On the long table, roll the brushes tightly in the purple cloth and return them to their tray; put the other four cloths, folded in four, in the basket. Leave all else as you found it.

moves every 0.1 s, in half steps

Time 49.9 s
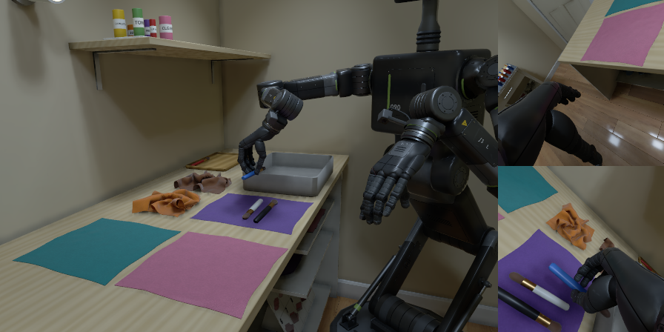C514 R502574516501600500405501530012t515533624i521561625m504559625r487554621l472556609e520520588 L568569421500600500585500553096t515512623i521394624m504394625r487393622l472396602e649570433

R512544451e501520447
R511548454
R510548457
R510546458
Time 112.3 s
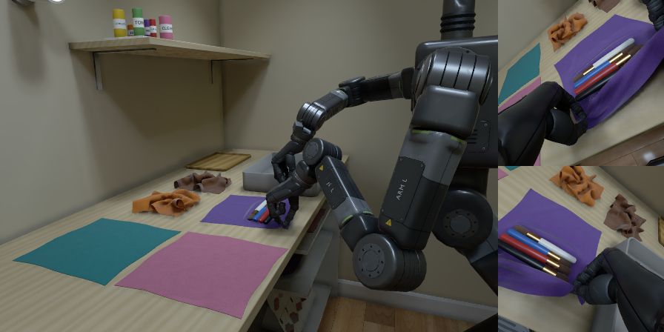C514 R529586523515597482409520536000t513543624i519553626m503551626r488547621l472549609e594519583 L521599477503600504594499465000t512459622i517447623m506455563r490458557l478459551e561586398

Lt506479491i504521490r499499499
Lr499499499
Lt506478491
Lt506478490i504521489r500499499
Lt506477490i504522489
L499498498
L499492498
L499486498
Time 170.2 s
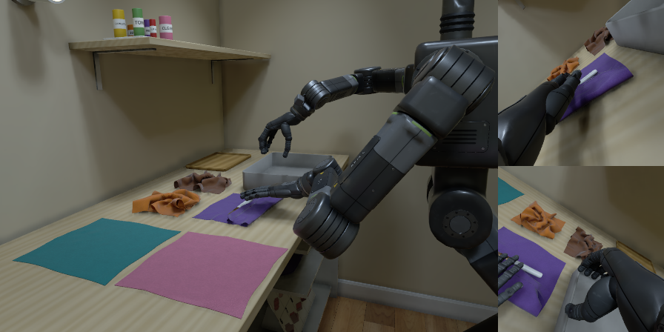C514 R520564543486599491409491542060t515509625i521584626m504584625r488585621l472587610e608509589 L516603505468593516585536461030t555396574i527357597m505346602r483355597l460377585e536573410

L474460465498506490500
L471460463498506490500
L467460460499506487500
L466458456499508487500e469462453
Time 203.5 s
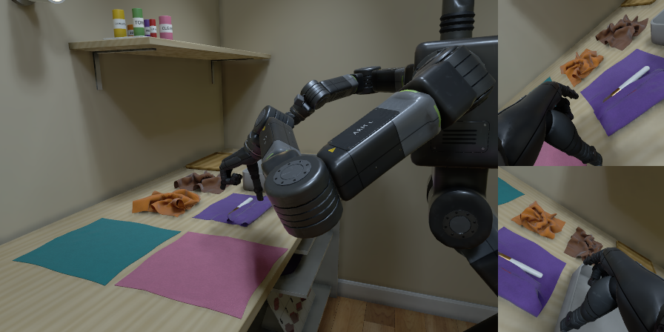C514 R520564542486599491409491542071t515488623i515605624m506543577r490539572l479538567e608509589 L494576477499599514583509445072t515512623i515395624m506456575r490460566l478461560e521547379

Rm500500496l499502490
Rr500500498l500500496
Rr500500496
Rl500500498
Rr500500498
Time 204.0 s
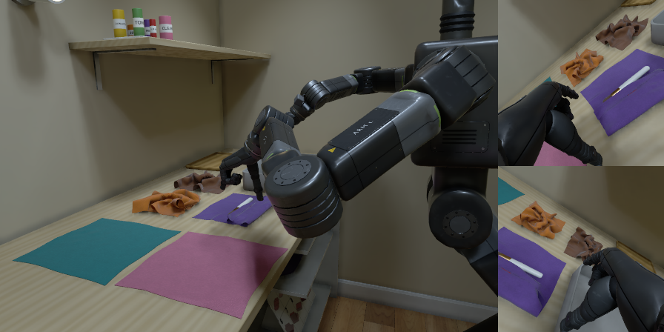C514 R520564542486599491409491542071t515488623i515605624m506543574r490540567l478539560e608509589 L493576477499599514583509445072t515512623i515395624m506456575r490460566l478461560e521547379

R500498500500498500500t501508501i500497501 L500498500500502500500t500492502i500510502
R493502499502492499500t501513501i500491501 L493498505498508501500t500486502i500515502
R487504499502484499500t500515501i500488501 L490500511498514501500t500485501i500516501e491486504
R481506497504480498500t500513500i500488500 L487500514498518501500t500489500i500512500
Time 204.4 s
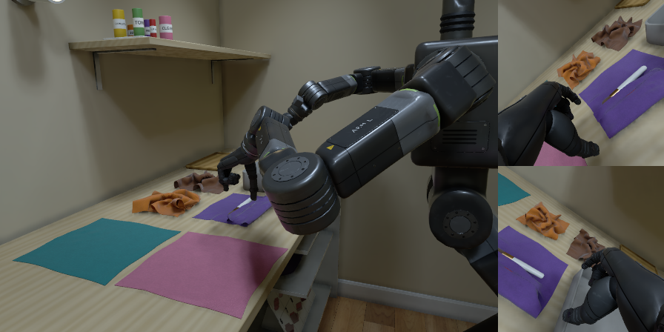C514 R518565542488599491407492535051t515502624i515593625m506543574r490540566l478539560e607509589 L492576479499599513579508440049t515498625i515411625m506456575r490460566l478461560e520546380

R480506498504478498500t500513500i500489500 L484500513498520501500t500491500i500512500
R480508498504476498500t500514500i500488500 L482500514496520502500t500489500i500512500
R480508498504476500500t500507500i500488500e493494499 L483498516496522502500t500489500i500505500
R480508498504474500500t500504500i500490500 L484498518496522502500t500491500i500505500
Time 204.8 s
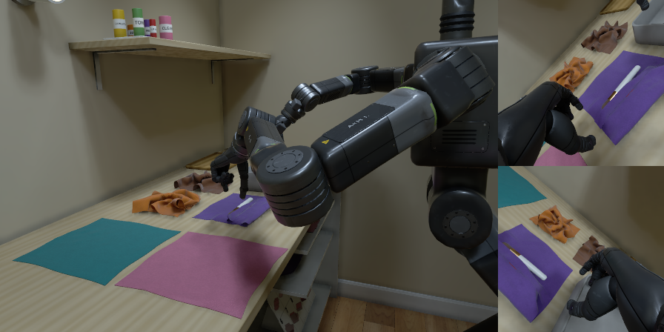C514 R513567542490599492402492518030t515516624i515578625m506543574r490540566l478539560e605509589 L488577482500600510569507428031t515485625i515423625m506456575r490460566l478461560e518544382

R477508497504474498500t500502500i500495500 L481498517499524503500t500500499i500505500
R475508498504472498500i500497500 L479500518499526503500t500491499i501515498m500500497r500500498l501500498
R472510497504470498500t500503500 L477500518496526502500t500498500i500501500m500501500r500499500l501500500
R472510497504468498500t500504499i500494499r500501499l501500499 L478500520496526502500t500493499i500504499m500500499r500500499l500500499
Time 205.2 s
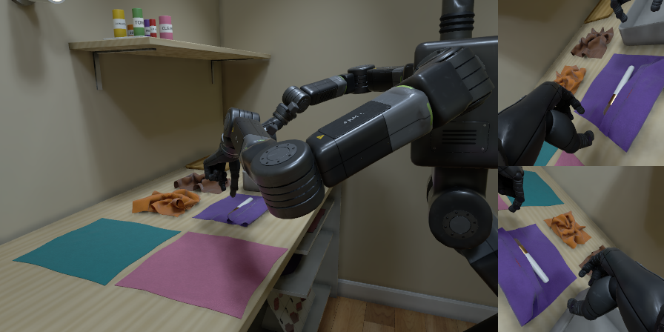C514 R508569542493599493400493501026t515518624i515575626m506543574r490540566l478539560e602508587 L484577485501600508557506418020t515480624i516432625m506457573r490460565l479461559e515542385

R471510497506468498500t500502500i500499500l501500500 L477502523496528502500t500501500i499493501m500500501r500500501l500500501
R471512499506468498500i500501500 L477502523496528502500
R471514497506466498500 L476502521496530502500m500500501
R471514497506466499500e467502484 L476504521496530502500i500499500
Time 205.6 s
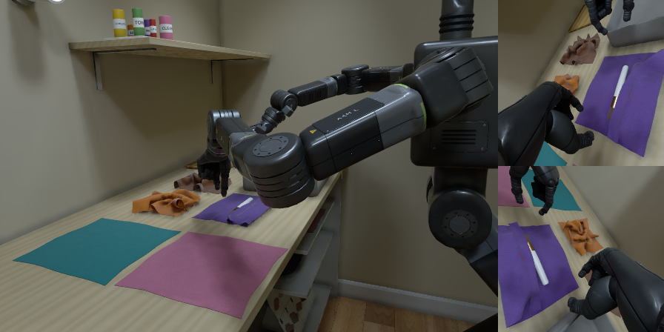C514 R502572542497600495403496478024t515520624i515574625m506543574r490541566l479539560e596508585 L479578490501600505540504408024t515480624i515426626m506457574r490460566l479461560e513540392

R471514497504466500500e466508482 L476506521496530502500
R471516497504466500500 L478508520497530503500
R471520499504466498500 L478510520497528503500
R473522499506468498500 L478512520496528502500
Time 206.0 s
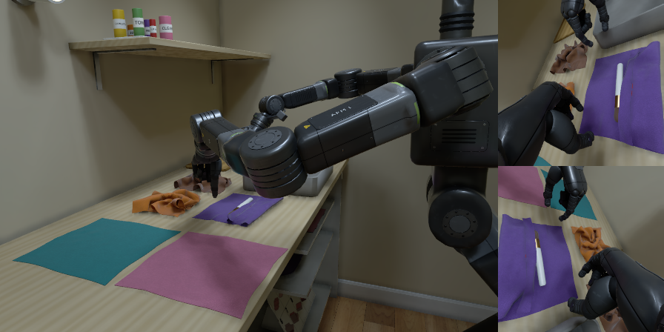C514 R495576541499600497412498452024t515520624i515574625m506543574r490541566l479539560e589511581 L474581495501600502517502402024t515480624i515426625m506457574r490460566l479461560e511539400

R474522500506468499500 L479514518496526502500
R476524500504470500500 L481516517496526502500
R478526499504472498500 L483520516497524503500
R480530500502474499500 L484524513498522501500
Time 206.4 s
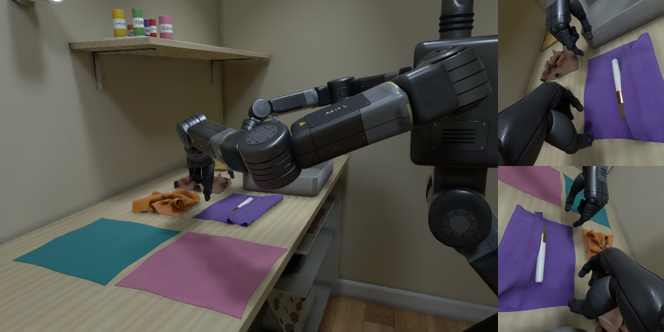C514 R490582542501600500424500436024t515520624i515574625m506543574r490541566l479539560e582518576 L469585498500600499499499400024t515480624i515426625m506457574r490460566l479461560e510538410

R483536501502474499500 L485530511498522501500
R484542503502476499500 L487532510498522501500
R483542501503478501500 L488532512499520503500
R486542502503478501500 L487530510500518500500
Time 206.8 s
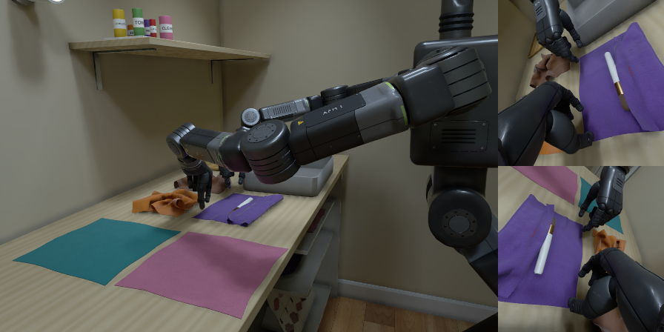C514 R486591542501600501435501424024t515520624i515574625m506543574r490541566l479539560e575525568 L466592501500600498485498401024t515480624i515426625m506457574r490460566l479461560e511539420

R487536501502480499500 L489526509500516500500
R494520501 L496514506500510500500
hold
R502498499501500502500
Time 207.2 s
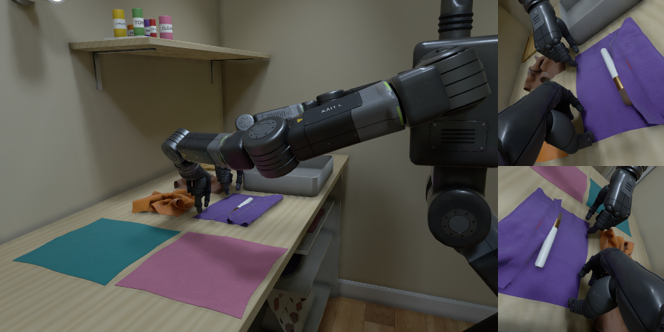C514 R485595542501600501441501419024t515520624i515574625m506543574r490541566l479539560e571529563 L465595502500600498479498402024t515480624i515426625m506457574r490460566l479461560e512538427

hold
L501500497
R502500499 L501502497
R501504497 L502506499
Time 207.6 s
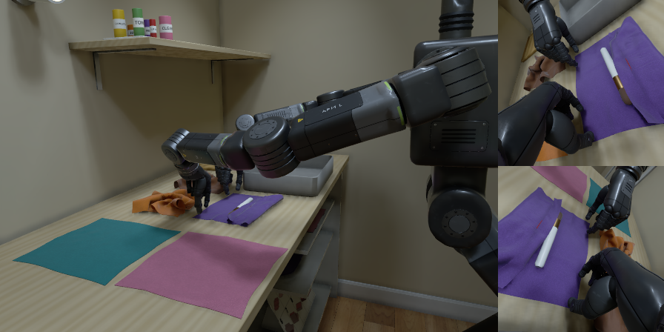C514 R485595542501600501441501419024t515520624i515574625m506543574r490541566l479539560e571529563 L465595502500600498479498402024t515480624i515426625m506457574r490460566l479461560e512538427

R501510497 L504510498
R500514496 L504514498
R501516497 L501514497
R503514497 L502512499
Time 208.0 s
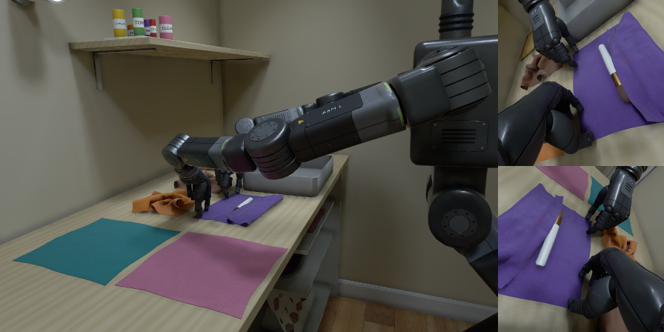C514 R484598542501600501441501419024t515520624i516574625m506543574r490541566l479539560e571531561 L465598502500600498479498402024t515480624i515426625m506457574r490460566l479461560e513539428

R504508498 L502508499
hold
L501506497498500501500
hold
Ri499501500 Li500498500
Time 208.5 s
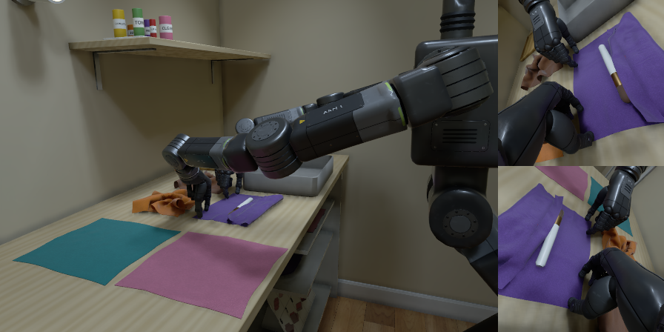C514 R484598542500600501441501420024t515519624i515574625m506543574r490541566l479539560e570531561 L465598502500600499479499402024t515480624i515427625m506457574r490460566l479461560e513539429

Rt500503500i499498500 Lt500497500i500502500
R501508497t500505500i500496500 L503506501t500495500i500504500
R498508494 L503506503
R498508494t500505500i500496500 L504506505t500496500
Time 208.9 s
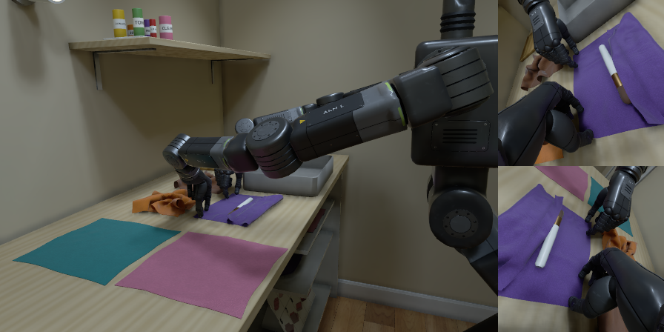C514 R484598541500600501441501419021t515521624i515572625m506543574r490541566l479539560e570531560 L465598502500600499479499402020t515477624i515429625m506457574r490460566l479461560e513539430

R499508494t500505500i500496500 L504506505t500497500i500503500
R499506494t500505500 L504506505t500497500i500503500
R499506492t501506500i500497501 L504506505t500496500i500503501
R499508492t501506500i500497501 L504506505t500496500
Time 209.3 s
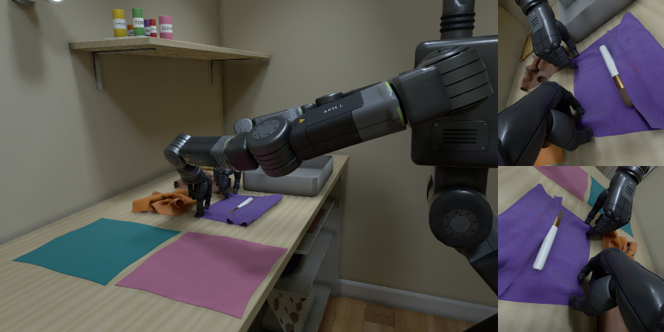C514 R483598540501600501441501420015t515525625i515566625m506543574r490541566l479539560e569531559 L465598504499600499479499402014t515474624i515434625m506457574r490460566l479461560e514538431

R499508492t501506499i500497500 L504506505t500496500i500502501
R499508492t500506499i500496500 L504506505t500496500i500503500
R499508492t500505500 L505506507t500496500i500503500
R499506492i500497501 L505506507t500496500i500503501
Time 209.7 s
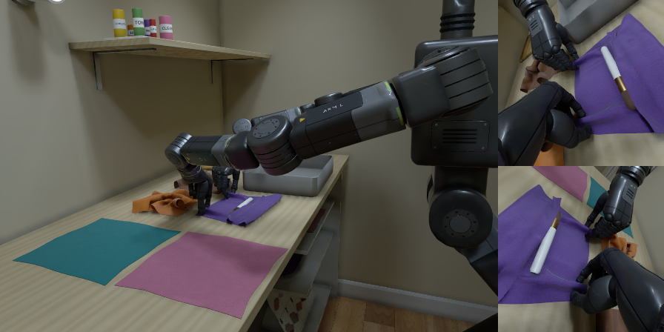C514 R482598539500600501441501420006t515531624i516560625m506543574r490541566l479539560e568531557 L466598505499600499479498402007t515470624i516440625m506457574r490460566l479461560e514538433

R499506494t500504500i500498501 L504506505t500495500i500502501
Rt500506500i500496501 L503506503t500495500i500503501
Rt500507499i500496500 Lt500495500i501504501
Rt500506500i501495500 Lt500495500i501504500
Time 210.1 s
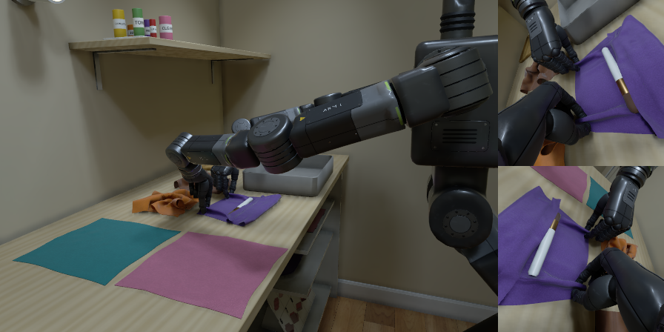C514 R481598538500600501441501419000t515534625i516555626m506543574r490541566l479539560e567531557 L466598506499600498479498402000t515465625i516445625m506457574r490460566l479461560e514537434

Rt500505500i501495499 Lt500495500i501505499
R504508500t500505500i501495499 Lt500495500i501506499
Rt500506500i501494499e497496499 Lt500494500
Rt500502499 Lt500495499i500503499
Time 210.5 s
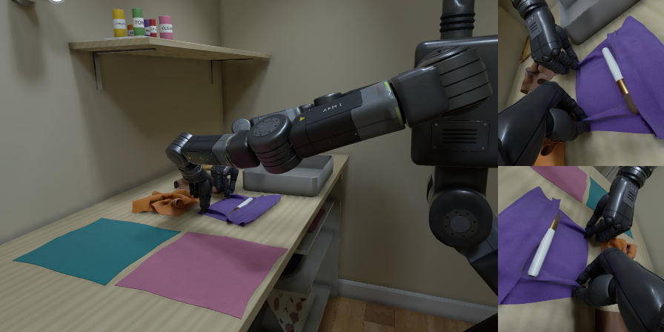C514 R481598538500600501441501420000t515539625i517553626m506543574r490541566l479539560e567531557 L466598507499600499479498402000t515462625i517447626m506457574r490460566l479461560e514538434

Rt500509497i501490497l500500499 Lt501485495i502515495m500500498r500500498l500500498
Rt502520492i503480492m500500497r500500498l500500498 Lt503474489i504525489m500500497r500500497l501500497
Rt503531487i505471486r500500497l500500497 Lt504468485i506531484m500500497r500500497
Rt504532485i506470484m500500497 Lm500500497r500500497l501499497
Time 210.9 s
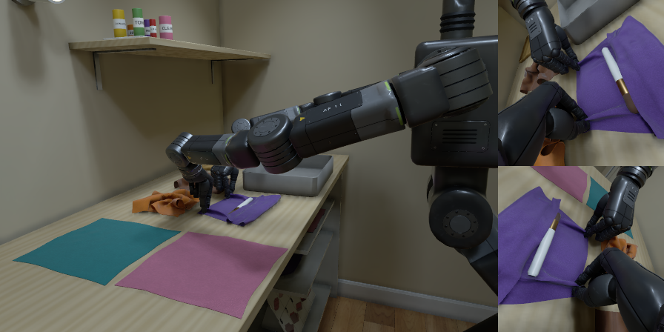C514 R481598538500600501441501419000t515539625i517552626m506543572r490541564l479539558e567530557 L466598507499600498479498402000t515461625i517448626m506457571r490460564l479461557e514538434

Rm500500497r500500497l501500497 Lm500500497r500500497
R504506498m500500497r500500497 L503504497m500500497r500500497l500500498
R506498498m500500497l501501498 L505498496m500500497r500500497l500500498
R509490496m500500497r500500497l500500498 L507488495m500500497l500500498
